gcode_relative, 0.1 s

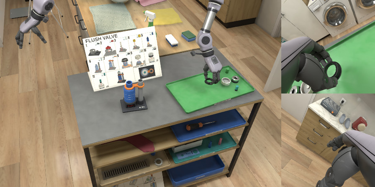R 704 -141 1158, 0 0 -100, 87 -50 0, 96, tips 15 -12 123, 26 105 124, 5 106 125, -16 106 122, -40 102 103. L 97 562 926, 0 0 -100, -28 -96 0, 36, tips 15 -22 124, 23 -73 125, 5 -72 125, -11 -40 59, -27 -38 55. Base. Camera 1226 1050 1916, -55 -48 -68, -66 75 0

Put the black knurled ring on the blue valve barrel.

T2 G91 G1 X21.2 Y-11.8 Z12.8 A0.0 B0.0 C-1.3 S21.3
